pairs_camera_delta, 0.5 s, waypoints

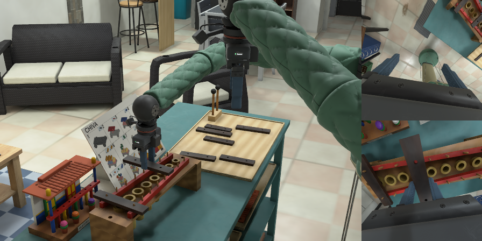R -114 148 1602, 1 91 41, 50 -36 79, 35. L 124 -62 1042, 0 91 41, 7 -41 91, 110. Base. Camera 1003, 0 -91 -41

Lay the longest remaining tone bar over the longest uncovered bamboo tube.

R: position x=-56 y=+49 z=-86 rotation rx=+0.1 ry=+0.5 rz=+0.6 grip=-35 | L: position x=+0 y=+0 z=+0 | base forward=+0 left=+0 turn_left=+0.0
